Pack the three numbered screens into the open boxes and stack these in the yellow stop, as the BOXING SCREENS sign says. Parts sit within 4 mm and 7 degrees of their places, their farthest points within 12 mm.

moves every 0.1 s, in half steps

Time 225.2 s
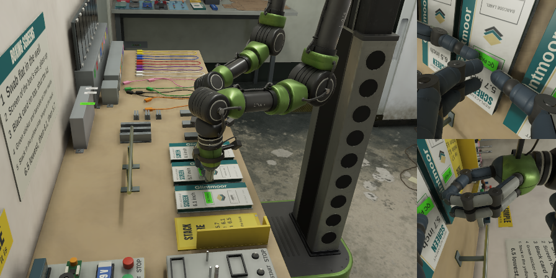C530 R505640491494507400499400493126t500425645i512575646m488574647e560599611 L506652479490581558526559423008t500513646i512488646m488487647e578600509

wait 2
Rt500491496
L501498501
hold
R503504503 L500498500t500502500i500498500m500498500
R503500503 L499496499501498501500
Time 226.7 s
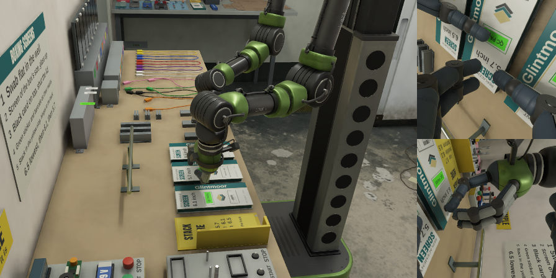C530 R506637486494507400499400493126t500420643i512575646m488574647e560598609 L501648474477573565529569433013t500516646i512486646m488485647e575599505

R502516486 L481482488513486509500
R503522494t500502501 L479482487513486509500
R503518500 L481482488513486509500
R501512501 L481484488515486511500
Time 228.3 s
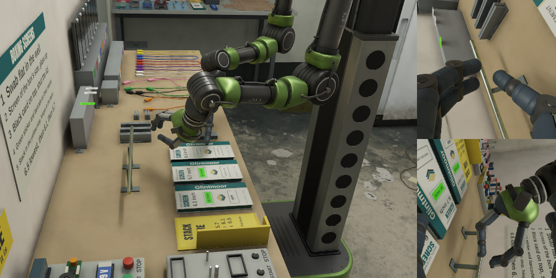C530 R508633515489517402497401483126t500425645i512575646m488574647e574601628 L473636502433549556536587467013t500516646i512486646m488485647e582600514

R535508641520510496500 L431478634508468509500
R535508641520510496500 L431476634508468509500
R535508641520510496500 L429476633508466509500
R535510641520510496500 L429476633508466509500
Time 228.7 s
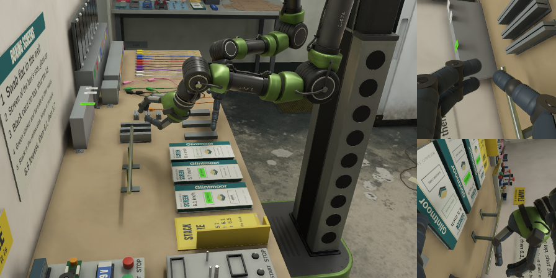C530 R513634537484528405494404473126t500425645i512575646m488574647e588599639 L460633522421544544537590477013t500516646i512486646m488485647e583601516

R535510641521510497500 L428478631508464509500
R535510641521510497500 L428482626508464509500
R535510638520510496500 L424488617505460510500
R533510634520510496500 L421492609503458511500
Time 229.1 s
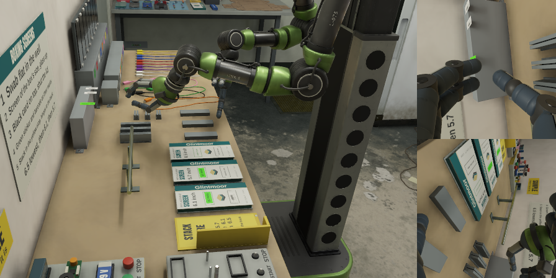C530 R517636560480539410491408462126t500425645i512575646m488574647e604594642 L448630542412538528536592487013t500516646i512486646m488485647e576600519

R529508615517508496500 L418496601503454511500
R523506588514506496500 L416500597503452511500
R516504557510504498500 L414502590503450511500
L415506585501452511500
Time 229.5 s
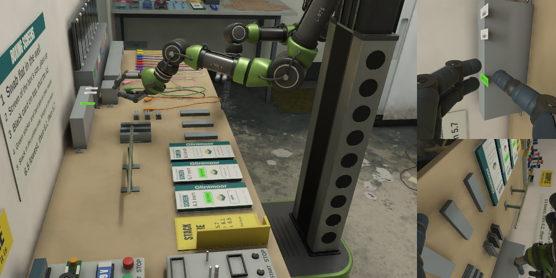C530 R521637576477546414487411456126t500425645i512575646m488574647e615591637 L434630557405532505532595497013t500516646i512486646m488485647e562596527

L420512571502458510500
L429524549502470507500
L439532526502482504500
L448534507
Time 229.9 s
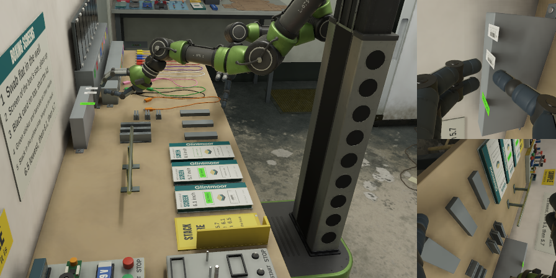C530 R521638578477547415487412455126t500425645i512575646m488574647e616590637 L421633566405528487527596504013t500516646i512486646m488485647e547588537

L457526497
L466518493
L478510494
hold
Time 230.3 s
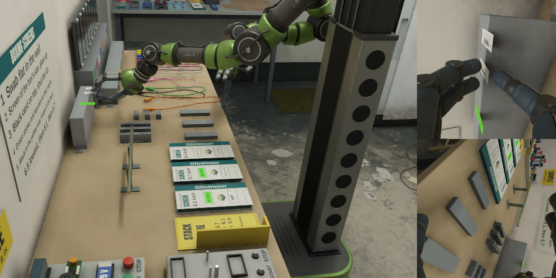C530 R521638578477547415487412455126t500425645i512575646m488574647e616590637 L414637565405528485527596504013t500516646i512486646m488485647e540583540

hold
L501498499
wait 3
L501498499
R501500499 L503498497
R501500496 L501498496
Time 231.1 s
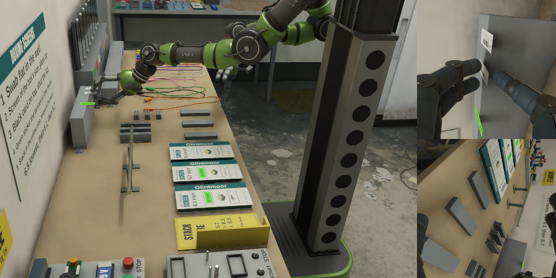C530 R521638578477547415487412455126t500425645i512575646m488574647e616590637 L414637565405528486527596504013t500516646i512486646m488485647e539583540

hold
hold
hold
hold
L503498500t500495500i500504500m500506500
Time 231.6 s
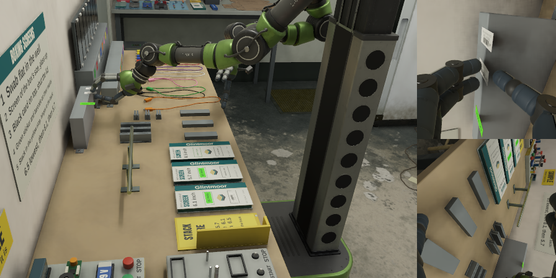C530 R521638578477547415487412455126t500425645i512575646m488574647e615590637 L414637565405528486527596504012t500515646i512486646m488486647e539583539

hold
Lt500495500i500504500m500506500
Lt500495500i500505500m500506500
Lt500495500m500505500
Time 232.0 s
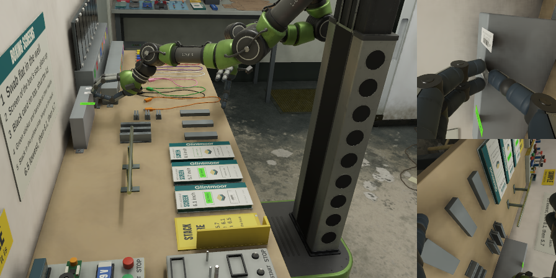C530 R521638578477547415487412455126t500425645i512575646m488574647e615590637 L414637565405528486527596504000t500509646i512491647m488493647e539583539

Lt500495500i500505500
Lt500498499i500501500m500503499
Li500500499m500503498
hold
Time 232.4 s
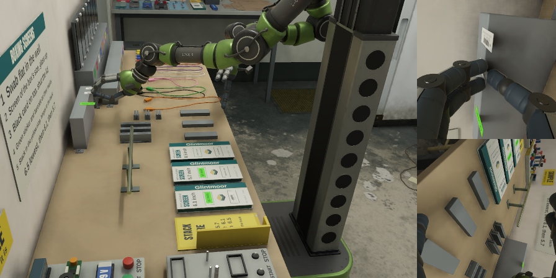C530 R521638578477547415487412455126t500425645i512575646m488574647e615590637 L414637565405528486527596504000t500508646i512492646m488493647e539583539

hold
L504492498
R503498500 L507486498
L517478493500504500500
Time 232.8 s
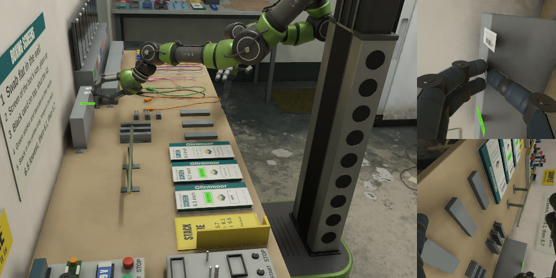C530 R521638578477547415487412455126t500425645i512575646m488574647e615590637 L414636565405528486527596504000t500508646i512492646m488493647e539583539

L535474485500510497500
L558472468498522496500i500501500m500501500
L585476450498534493500
L606478436500542492500
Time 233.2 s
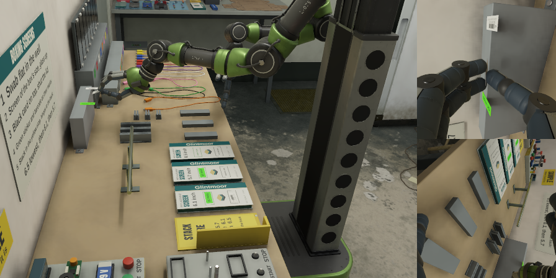C530 R521638578477547415487412455126t500425645i512575646m488574647e616590637 L423633560405531497531595500000t500508645i512492646m488494647e549590534

L617480430500548492500
L618480428498550490500
L619486427497550489500
R501500493499500501500 L616494424494550489500
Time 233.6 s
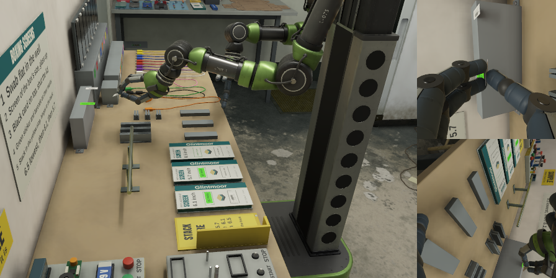C530 R521638578477547415487412455126t500425645i512575646m488574647e616590637 L442630550410537522535593490000t500508645i512492646m488494647e568598523

R500500479496498502500 L616502419492548488500i500502499
R499498451493496502500 L613510413489548488500
R500496416487494502500 L613518410487548488500
R498494385483492504500 L610524408485548487500
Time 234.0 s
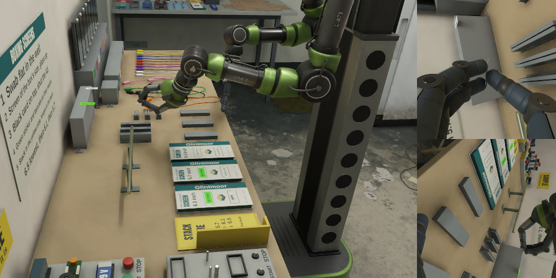C530 R521637569478543413489410458126t500425645i512575646m488574647e612591640 L460632537421545542537589475000t500508645i512492646m488493647e582601518

R498494364478490504500 L610526408484548488500i500501500
R498492356478488504500 L609528405484548488500
R497492350476488506500 L609528405482548487500
R499492349476488506500 L609528405484546485500
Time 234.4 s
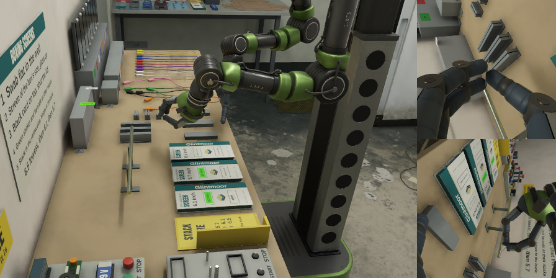C530 R520636546482532407493405469126t500425645i512575646m488574647e599595645 L478637523438554557534584458000t500508645i512492646m488494647e590601518

R499492349476488506500 L608528406484546485500
R497492350476488506500 L608528406484546485500
R497492350478488504500 L608530406482548487500
R496492352478488504500 L608530406482548487500
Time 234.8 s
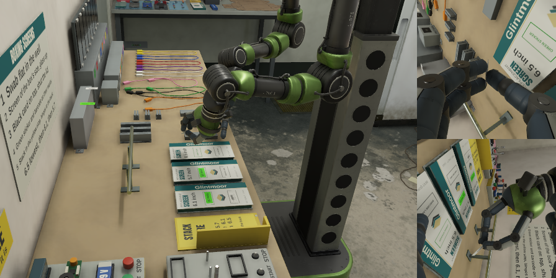C530 R520635522488519403497402481126t500425645i512575646m488574647e585599639 L496641509458563565527577443000t500508645i512492646m488494647e592601519

R496492354478490504500 L610530408482548487500
R497494374480490504500 L608528409481546485500
R499494402485492502500 L604528411482546484500
R499496438490494502500 L592524421485540487500
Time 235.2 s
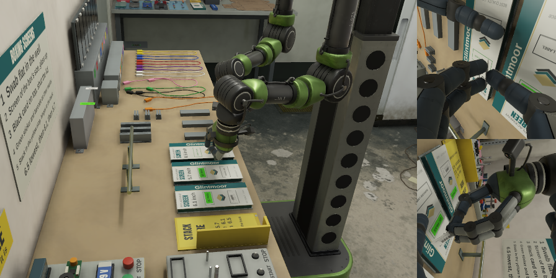C530 R520634504493509401499400491126t500425645i512575646m488574647e574601628 L512645496477570567518571432000t500508645i512492646m488494647e593601519

L570520439488532489500
L547512462490520493500
R501498499499500501500 L526506480
hold
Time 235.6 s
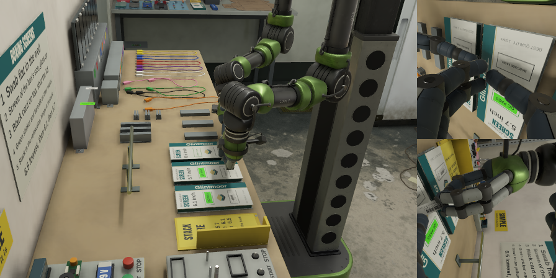C530 R520634500494507400500400493126t500425645i512575646m488574647e572601625 L521648488490575566511566426000t500508645i512492646m488494647e592601519

L504500498
L501500501500500500500
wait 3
R501498501
R500498503
L500498503
R502498504
hold
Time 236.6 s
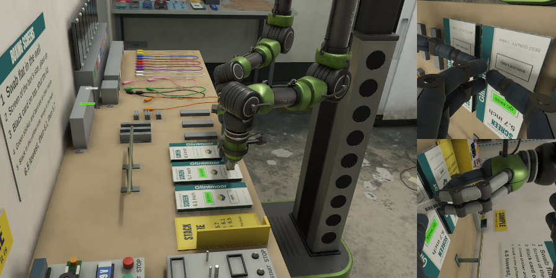C530 R520634500494507400500400493126t500425645i512575646m488574647e572601625 L521648488490575566511566426000t500508645i512492646m488494647e592601519

R503498503
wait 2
L501504501500502500500
L503508500499504501500
L503516497496508502500
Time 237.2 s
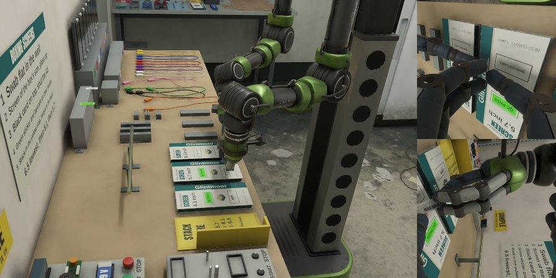C530 R520633500494507400500400493126t500425645i512575646m488574647e572601625 L521649488491575566510566426000t500508645i512492646m488494647e592601519

L503520497493508502500
R501502496 L503520497493506502500
R502506491 L503518497492504500500
R503510484 L503514494492502500500
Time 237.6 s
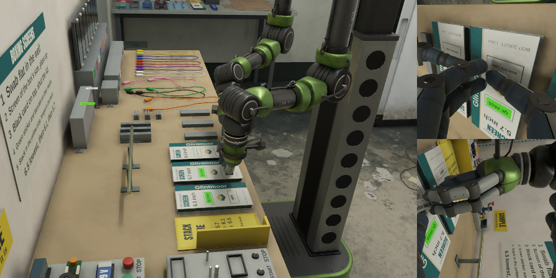C530 R520634499494507400500400493126t500425645i512575646m488574647e572601625 L522652487493577563507563423000t500508645i512492646m488494647e592601519

R503514479 L503514494
R504518474 L502512491493500499500
R504520474 L504512493
R505518480 L503512494494500500500
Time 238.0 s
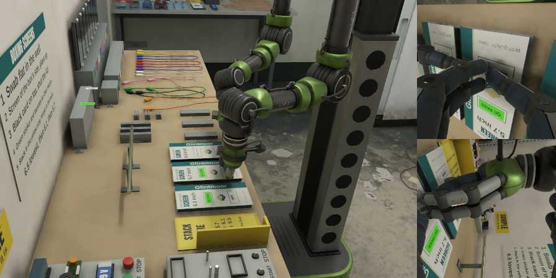C530 R521637495494507400500400493126t500425645i512575646m488574647e570601622 L522655486493579560507561421000t500508645i512492646m488493647e593601520

R505518486 L501512496
R502516491 L501510499497500500500
R503516494 L501506499497500500500
R501512496
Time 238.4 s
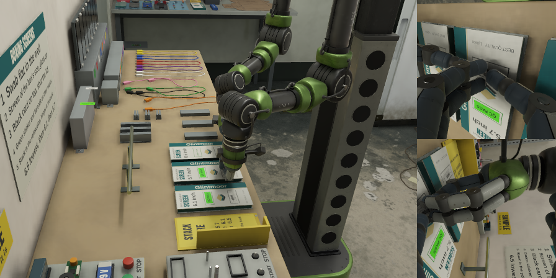C530 R521640493494507400500400493126t500425645i512575646m488574647e569601620 L522656485493580559507559420000t500508645i512492646m488493647e593601520

R501508499
L501500501
hold
Rt500498499
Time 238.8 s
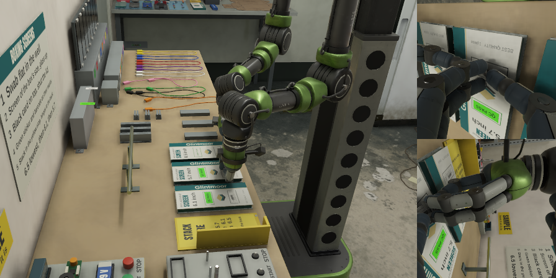C530 R521640493494507400500400493126t500426646i512575646m488574647e569600619 L522657485493581559507559420000t500508645i512492646m488493647e593601520

Rt500497499
hold
hold
Rt500497499 L502496504t500499500m500501500
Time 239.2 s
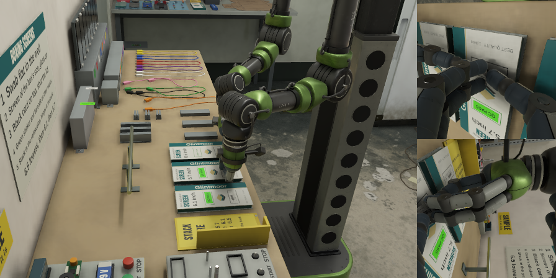C530 R521640493494507400500400493126t500426646i512575646m488574647e569600619 L522657485493581559507559420000t500508645i512492646m488493647e593601520

L502496507t500499500i500501500m500501500
Rt500496498 L502496507t500502500i500498500m500498500
Lt500503500i500497500m500497500
Lt500505500i500495500m500495500
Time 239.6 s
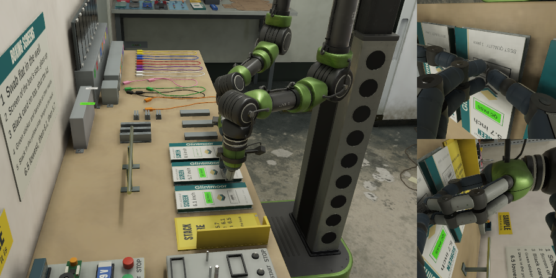C530 R521640493494507400500400493126t500426646i512575646m488574647e569600619 L522656486493581559507559420002t500510646i512490646m488492647e593601520

Li500497500
Rt500496498 Lt500504500
Rt500495498 L501498501
hold
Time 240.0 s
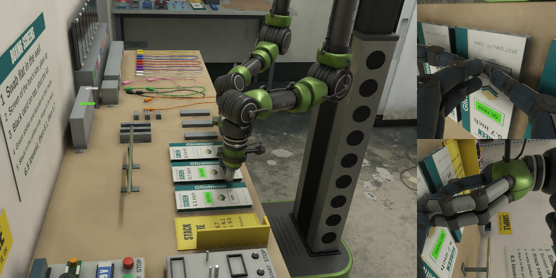C530 R521640493494507400500400493126t500426646i512575646m488574647e569600619 L522656486493581559507559420007t500512645i512488646m488488647e593601520

Lt500503501
hold
L501498501
L500494503t500503501
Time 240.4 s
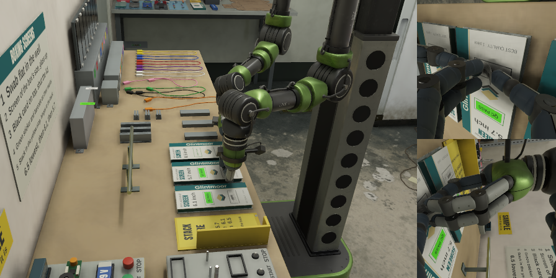C530 R521640493494507400500400493126t500425646i512575646m488574647e569600619 L522656486493581559507559420007t500513645i512488646m488488647e593601520

L500492506
Rt500495497 L500490506
L502490504
L501492501
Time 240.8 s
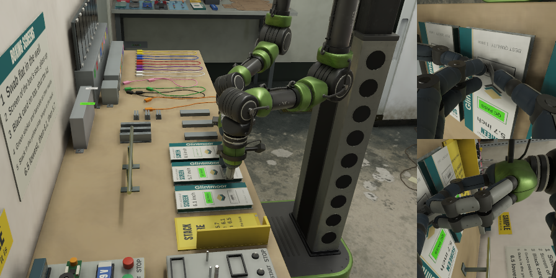C530 R521640493494507400500400493126t500426645i512575646m488574647e569600619 L522655487493581559507559420010t500516646i512488646m488488647e593601520

R503502503t500494498 Lt500499500
L501494499t500499499
Lt500498499
Lt500498499
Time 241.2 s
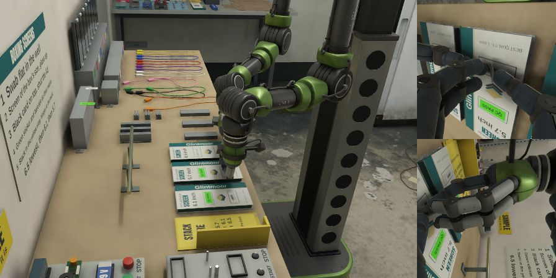C530 R521640493493506400500400494126t500425646i512575646m488574647e569600619 L522654487493581559507559420010t500516646i512488646m488488647e593601520

Rt500494497 Lt500497499
L501496499
Lt500497499
Lt500499500m500499500
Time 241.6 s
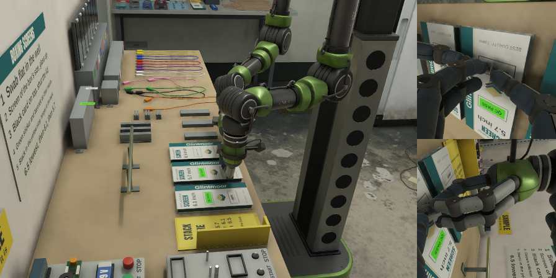C530 R521640493493506400500400494126t500425646i512575646m488574647e569600619 L522654486493581559507559420007t500513645i512488646m488488647e593601520

hold
Lt500501500m500499499
Rt500494496
Li500499500
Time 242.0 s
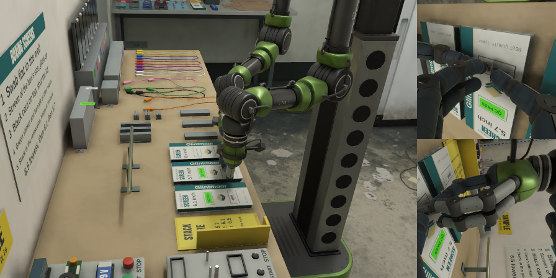C530 R521640493493506400500400494126t500426645i512575646m488574647e569600619 L522654486493581559507559420008t500514645i512488646m488487646e593601520

Rt500493497
Rt500493497
hold
hold
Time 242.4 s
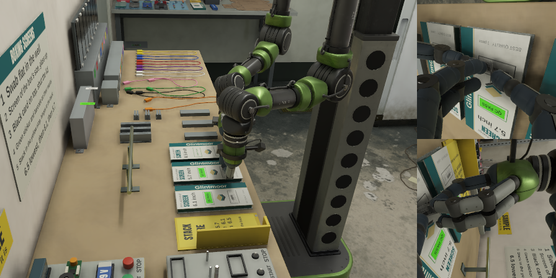C530 R521640493493506400500400494126t500425645i512575646m488574647e569600619 L522654486493581559507559420009t500514645i512487646m488487646e593601520

L503496500
hold
L504494496
L502494491
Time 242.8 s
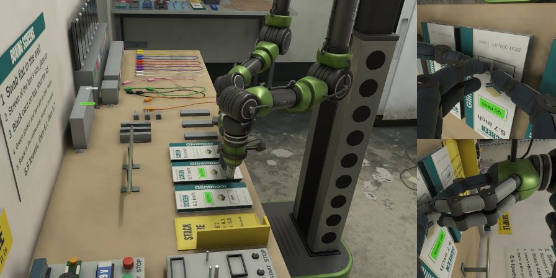C530 R521640493493506400500400494126t500425645i512575646m488574647e569600619 L522654486493581559507559420009t500514645i512487646m488487646e593601520

Rt500493498 L503494484
L503494479
L504494474
Rt500491495 L506494473
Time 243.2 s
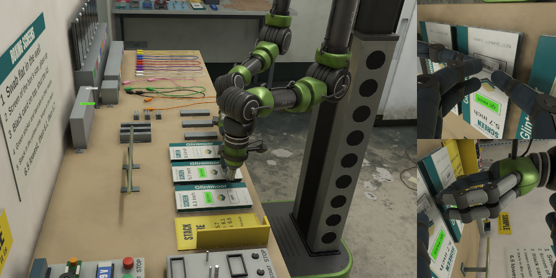C530 R521640493493506400500400494126t500425647i512575646m488574647e569600619 L522653482493581559507559420009t500514645i512487646m488487646e592601519

Rt500492495 L505496480
Rt500491495
Rt500493496
hold
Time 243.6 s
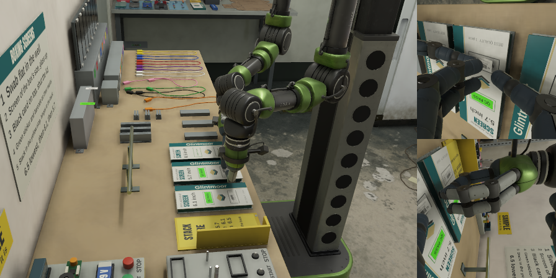C530 R521640493493506400500400494126t500425646i512575646m488574647e569600619 L523652480493581559507559420009t500514645i512487646m488487646e591601518

Rt500493496
hold
R503502503 L500496500t500502500i500498500m500498500
R503498503 L499496499503496500500
R503492500 L494492497504492501500
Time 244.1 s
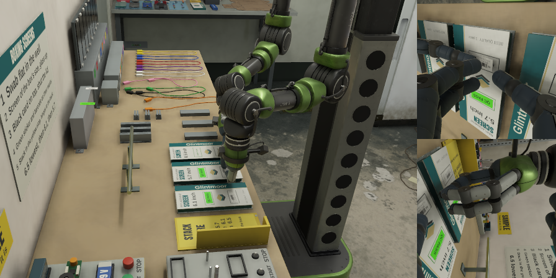C530 R521640493493506400500400494126t500424645i512575646m488574647e569600619 L522652480492580559508560420012t500515645i512486646m488486646e590601518

R504486498 L490490493509488502500
R504480493 L487486491513484504500
R504476487 L482484490514482505500
R504480477t500501501 L481484488514480505500
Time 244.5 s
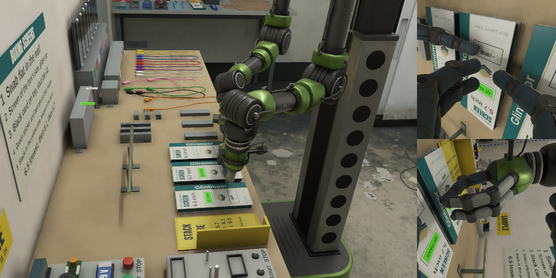C530 R521637491494507400500400493126t500418642i512575646m488574647e568600619 L520650478486576563513565425013t500516645i512485646m488485646e589601516

R505488470t500505503 L481484488514478505500
R506500473t500506503 L481484488516478503500
R503510481 L482484487516478503500
R502518491 L481484488516478503500
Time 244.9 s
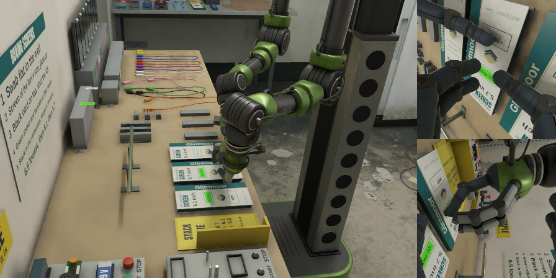C530 R522637487494507400500400493126t500424645i512575646m488574647e567600616 L516648476476570567520571433013t500516645i512485646m488485646e586601513

R503520497 L481484488514480505500
R503516500 L481484488514480505500
L481484488514480505500
R503496503 L480484490514478505500
